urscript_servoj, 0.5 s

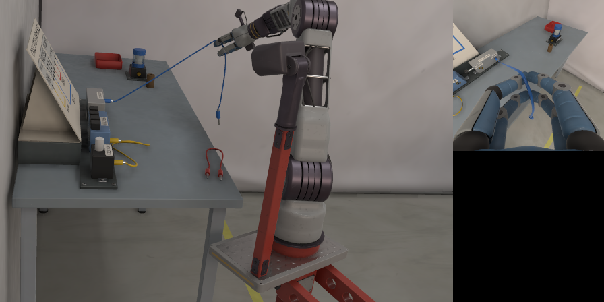R joints 30 17 90 57 45 11, 971 -211 1142, 78 23 -58, 28 -96 -1, 0, tips 18 -5 147, 18 5 147, -18 6 146, -18 -4 146. Torso joints 283. Base. Camera -600 1148 1596, 68 -63 -38, -63 -76 13
servoj([0.5319, 0.2920, 1.5760, 0.9963, 0.7926, 0.1986])
rq_move(255)
set_thumb([0.018, -0.005, 0.147])
set_index([0.018, 0.005, 0.147])
set_middle([-0.018, 0.006, 0.146])
set_ring([-0.018, -0.004, 0.146])
set_torso([0.283])
set_base([0.000, 0.000, 0.0000])

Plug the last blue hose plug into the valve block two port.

servoj([0.3713, 0.1755, 1.5560, 0.6541, 0.7197, 0.6804])
set_thumb([0.019, 0.010, 0.139])
set_index([0.018, -0.017, 0.135])
set_middle([-0.018, -0.012, 0.137])
set_ring([-0.018, 0.014, 0.136])
set_base([0.000, 0.000, 0.0003])
